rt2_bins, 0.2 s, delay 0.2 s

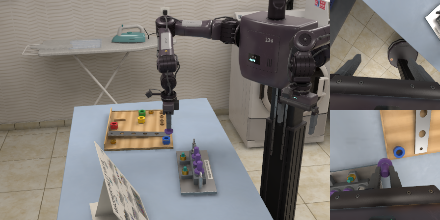R 432 -259 992, 0 0 -100, -71 -71 0, 19. L 401 345 1197, 0 0 -100, 0 -100 0, 110. Base. Camera 1603 1032 1861, -60 -68 -42, -74 67 -2

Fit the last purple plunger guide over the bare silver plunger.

0 125 165 132 128 128 128 232 128 128 128 128 128 128 0 128 128 128
